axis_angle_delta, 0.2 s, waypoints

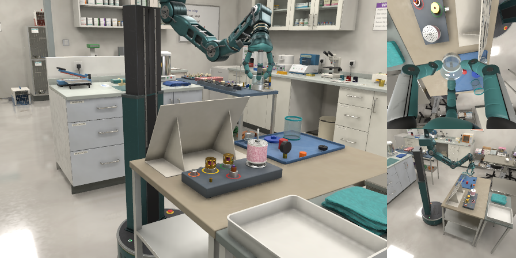R 610 -190 362, 0 0 -100, -42 91 0, 42, tips 0 -29 152, 25 15 152, -25 15 152. Base. Camera 1093 -1460 508, -50 82 -26, 85 52 1

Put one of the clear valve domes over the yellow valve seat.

position: -0.1 -0.1 0.0; rotation: 0.62 -0.78 -0.07 0.1; gripper: 2.7; thumb: 0.0 1.3 -0.5; index: -1.5 -1.0 -0.6; middle: 1.6 -1.4 -0.8
base: 2.1 -0.1 -6.9
